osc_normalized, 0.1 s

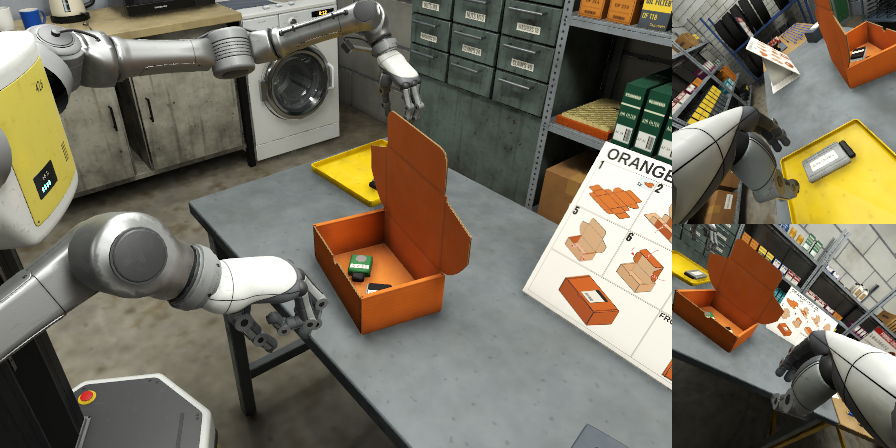R 505 -395 202, 19 6 -98, 93 31 20, 26, tips 15 30 134, 25 71 136, 7 72 135, -11 44 72. L 807 350 162, 0 0 -100, -58 81 0, 52, tips 13 -17 134, 26 -85 136, 7 -85 136, -11 -43 71. Base. Camera 523 -872 667, 8 83 -55, 99 -12 -3

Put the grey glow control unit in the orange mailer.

[0.000, 0.000, 0.000, 0.000, 0.000, 0.000, 0.50, 0.000, 0.000, 0.000, 0.000, 0.000, 0.000, 0.000, 0.000, 0.000, 0.000, 0.000, 0.000, -0.003, -0.017, -0.025, 0.000, 0.001, -0.007, -0.03, -0.003, 0.006, 0.000, 0.000, -0.009, 0.000, 0.000, -0.008, 0.000, 0.000, 0.000, 0.000, 0.000, 0.000, 0.000]
